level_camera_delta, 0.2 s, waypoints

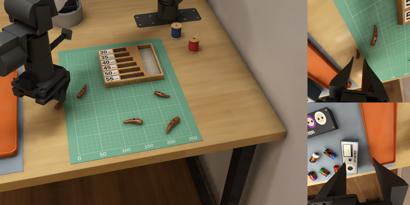R -452 569 584, 0 100 2, 99 0 17, 75. L -216 651 669, -2 100 -8, 91 -1 -41, 28. Camera 684, 1 71 71, 100 -1 0

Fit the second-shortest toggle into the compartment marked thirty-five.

L498508499500499501500
